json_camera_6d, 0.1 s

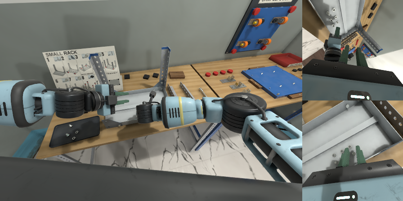R -7 53 646, 7 1 100, 99 7 -7, 21. L -113 -14 492, 59 -11 80, -3 -99 -11, 22. Base. Head 5 49. Camera 576, 0 -66 -75
{"right": {"position": [-0.007, 0.053, 0.646], "rotation": [0.071, -0.997, 0.004, 0.995, 0.071, -0.073], "gripper": 0.021}, "left": {"position": [-0.113, -0.014, 0.492], "rotation": [-0.807, -0.047, 0.588, -0.025, -0.993, -0.115], "gripper": 0.022}, "base": [0.000, 0.000, 0.000], "head": [0.081, 0.850]}

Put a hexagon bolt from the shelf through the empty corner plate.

{"right": {"position": [-0.009, 0.059, 0.652], "rotation": [0.071, -0.997, 0.004, 0.995, 0.071, -0.072], "gripper": 0.021}, "left": {"position": [-0.113, -0.014, 0.492], "rotation": [-0.807, -0.047, 0.588, -0.025, -0.993, -0.115], "gripper": 0.022}, "base": [0.000, 0.000, 0.000], "head": [0.082, 0.850]}
